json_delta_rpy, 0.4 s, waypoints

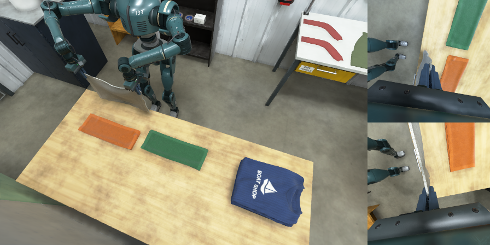R 484 -202 1075, 0 8 -100, 100 -1 0, 3. L 486 184 1080, -1 11 -99, 100 -2 -1, 3. Base. Camera 1002 686 1936, -43 -19 -88, -35 93 -3

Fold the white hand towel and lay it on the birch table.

{"right": {"position": {"x": 35.7, "y": -0.6, "z": -26.8}, "rotation": {"roll": 0.0, "pitch": -0.2, "yaw": -0.1}, "grip": 0.01}, "left": {"position": {"x": 35.9, "y": -1.3, "z": -26.4}, "rotation": {"roll": 0.0, "pitch": -0.2, "yaw": 0.1}, "grip": 0.00}}
